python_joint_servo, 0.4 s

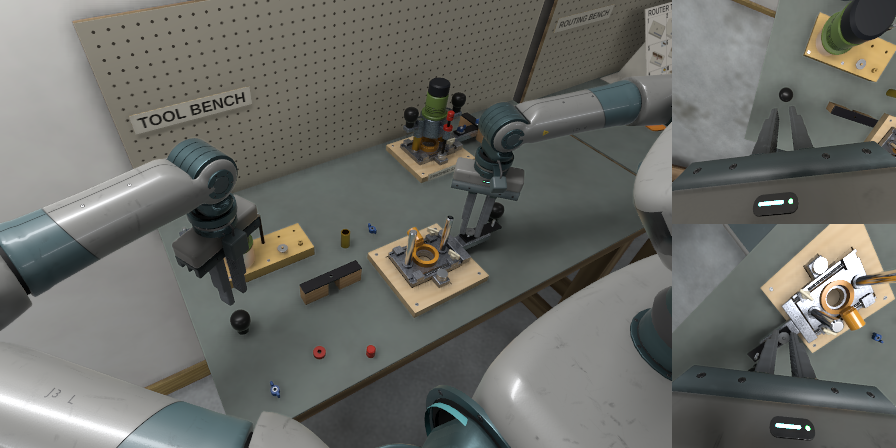R joints 93 57 -101 127 -93 82 -63, 475 -278 68, 0 1 -100, 73 68 0, 20. L joints 104 50 -101 122 97 -85 -83, 509 246 147, 0 1 -100, 45 -89 -1, 20. Torso joints 700. Base. Camera 38 309 761, 61 -34 -71, -49 -87 0
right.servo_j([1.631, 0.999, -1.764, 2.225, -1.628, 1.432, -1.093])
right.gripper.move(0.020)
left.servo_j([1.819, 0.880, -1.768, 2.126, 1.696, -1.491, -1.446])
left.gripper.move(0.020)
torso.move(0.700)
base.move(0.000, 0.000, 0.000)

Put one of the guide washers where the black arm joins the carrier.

right.servo_j([1.607, 0.997, -1.773, 2.222, -1.656, 1.416, -1.090])
right.gripper.move(0.000)
